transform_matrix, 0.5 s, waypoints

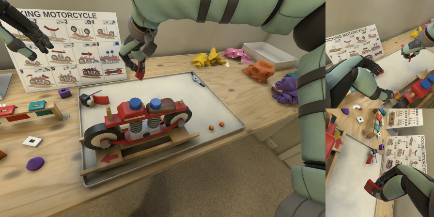R 592 -152 220, 8 -41 -91, 65 71 -26, 4, tips 13 31 104, 17 47 105, 4 47 105. L 531 47 323, -28 -54 -80, -96 15 24, 50, tips 12 -8 105, 18 -71 105, 4 -71 105. Base. Head -25 31. Camera 239 -39 451, 58 -37 -73, -41 -90 13
right matrix: -0.753 0.654 0.075 0.592 0.575 0.709 -0.409 -0.152 -0.321 -0.265 -0.909 0.220; gripper: 0.004; thumb: 0.013 0.031 0.104; index: 0.017 0.047 0.105; middle: 0.004 0.047 0.105
left matrix: 0.007 -0.960 -0.279 0.531 -0.831 0.149 -0.536 0.047 0.556 0.235 -0.797 0.323; gripper: 0.050; thumb: 0.012 -0.008 0.105; index: 0.018 -0.071 0.105; middle: 0.004 -0.071 0.105
base: 0.000 0.000 0.000
head: -0.442 0.539

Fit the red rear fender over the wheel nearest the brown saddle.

right matrix: -0.908 0.307 0.285 0.562 0.056 0.763 -0.644 -0.111 -0.415 -0.569 -0.710 0.248; gripper: 0.000; thumb: 0.014 0.043 0.100; index: 0.017 0.041 0.102; middle: 0.004 0.042 0.103
left matrix: 0.004 -0.961 -0.276 0.530 -0.831 0.151 -0.536 0.047 0.556 0.232 -0.798 0.323; gripper: 0.051; thumb: 0.013 -0.008 0.105
